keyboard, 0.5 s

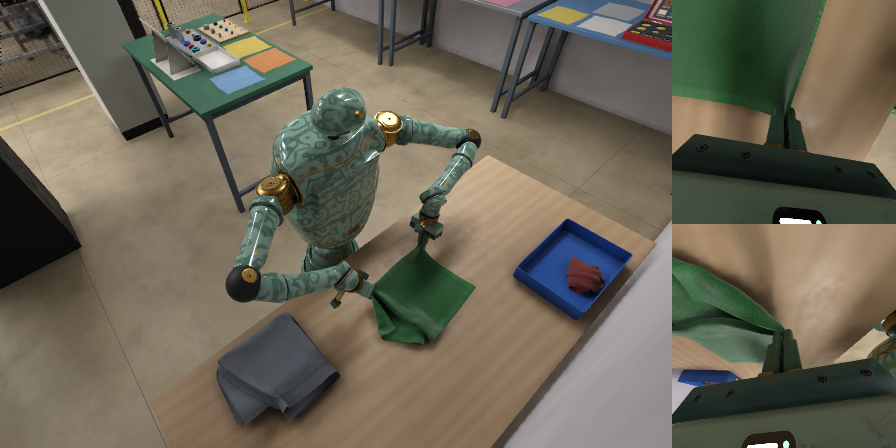R 38 1097 663, 38 87 30, -79 13 61, 2. L 247 1116 854, -11 97 -21, -68 8 73, 3. Base. Camera 1975, -5 75 66, 100 6 0

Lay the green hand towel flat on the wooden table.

R> a11 f20 w18 k7 q1 l2 x1 L> a11 f15 w11 k6 q1 l7 x3
